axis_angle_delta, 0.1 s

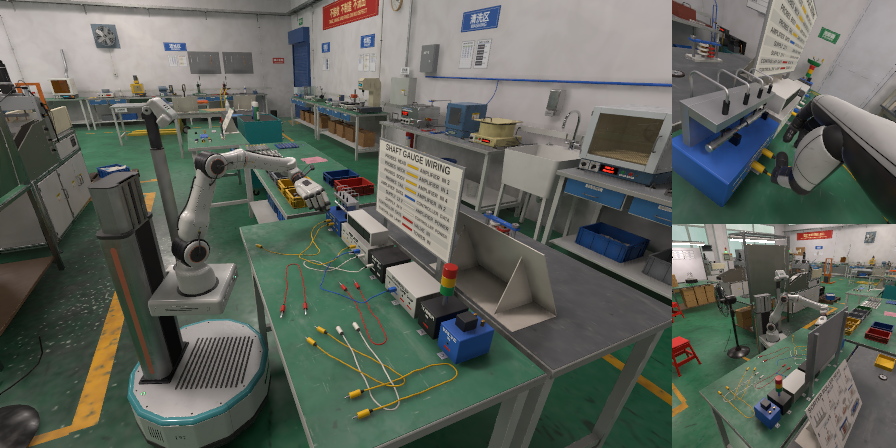R 612 275 920, 36 -10 -93, 48 -84 28, 10, tips 24 45 154, 25 89 157, 9 62 105, -14 57 93, -31 56 82. Base. Camera 606 -1226 1554, 4 91 -42, 100 -4 0

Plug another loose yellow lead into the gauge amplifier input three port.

position: -0.1 -4.4 2.8; rotation: 0.13 0.06 0.99 8.8; gripper: 0.9; thumb: 0.0 0.0 0.0; index: 0.0 0.0 0.0; middle: 0.0 0.0 0.0; ring: 0.0 0.0 0.1; little: 0.1 0.0 0.1
base: 0.0 0.0 0.0
